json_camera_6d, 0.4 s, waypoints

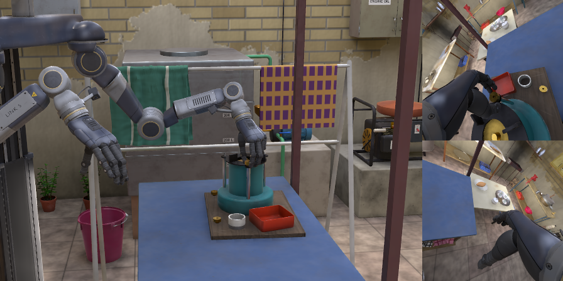R -251 77 1289, 0 97 26, 88 12 -46, 96, tips 15 -12 123, 21 106 124, 4 106 125, -13 107 122, -28 104 102. L 124 69 1817, 1 96 26, -52 -22 82, 32, tips 14 -23 124, 24 -70 126, 6 -70 125, -10 -40 66, -22 -40 59. Base. Camera 735, -1 -97 -26
{"right": {"position": [-0.251, 0.077, 1.289], "rotation": [0.475, -0.228, 0.850, 0.880, 0.118, -0.460], "gripper": 0.096, "thumb": [0.015, -0.012, 0.123], "index": [0.021, 0.106, 0.124], "middle": [0.004, 0.106, 0.125], "ring": [-0.013, 0.107, 0.122], "little": [-0.028, 0.104, 0.102]}, "left": {"position": [0.124, 0.069, 1.817], "rotation": [-0.854, 0.144, -0.500, -0.520, -0.221, 0.825], "gripper": 0.032, "thumb": [0.014, -0.023, 0.124], "index": [0.024, -0.070, 0.126], "middle": [0.006, -0.070, 0.125], "ring": [-0.010, -0.040, 0.066], "little": [-0.022, -0.040, 0.059]}, "base": [0.000, 0.000, 0.000]}

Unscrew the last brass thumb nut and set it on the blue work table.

{"right": {"position": [-0.251, 0.077, 1.289], "rotation": [0.475, -0.228, 0.850, 0.880, 0.118, -0.460], "gripper": 0.096, "thumb": [0.015, -0.012, 0.123], "index": [0.021, 0.106, 0.124], "middle": [0.004, 0.106, 0.125], "ring": [-0.013, 0.107, 0.122], "little": [-0.028, 0.104, 0.102]}, "left": {"position": [0.124, 0.068, 1.817], "rotation": [-0.983, -0.042, 0.178, 0.183, -0.252, 0.950], "gripper": 0.027, "thumb": [0.015, -0.027, 0.124], "index": [0.024, -0.066, 0.126], "middle": [0.006, -0.067, 0.125], "ring": [-0.010, -0.040, 0.066], "little": [-0.022, -0.040, 0.059]}, "base": [0.000, 0.000, 0.000]}
